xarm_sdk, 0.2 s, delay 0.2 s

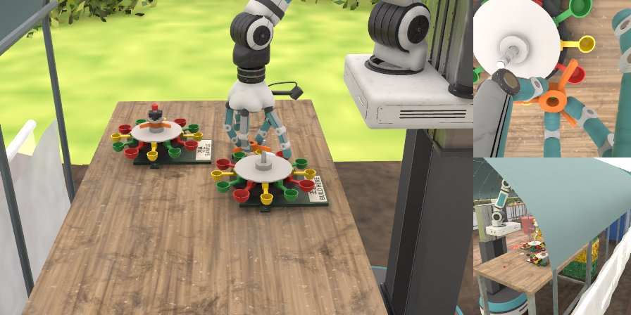R 425 223 163, 0 0 -100, 81 59 0, 24, tips 0 -20 146, 90 -29 145, 12 17 146, -11 16 146, -89 -29 145. Base. Camera 462 1385 722, 0 -89 -46, -100 1 -1
arm.set_servo_cartesian([425.3, 223.3, 163.3, 179.8, -0.1, 126.1])
arm.set_gripper_position(129)
arm.move_thumb(0.0, -20.3, 145.8)
arm.move_index(89.8, -29.2, 144.6)
arm.move_middle(11.8, 16.6, 146.1)
arm.move_ring(-11.4, 15.7, 146.1)
arm.move_little(-89.3, -29.0, 145.2)
base.move(0.0, 0.0, 0.0)

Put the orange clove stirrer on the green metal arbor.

arm.set_servo_cartesian([393.4, 170.3, 168.0, 180.2, 0.3, 120.7])
arm.set_gripper_position(49)
arm.move_thumb(0.0, -8.5, 139.8)
arm.move_index(90.1, -29.0, 144.6)
arm.move_middle(6.5, 8.3, 141.6)
arm.move_ring(-6.0, 7.4, 141.6)
arm.move_little(-89.1, -29.0, 145.4)
base.move(0.0, -0.1, 0.0)
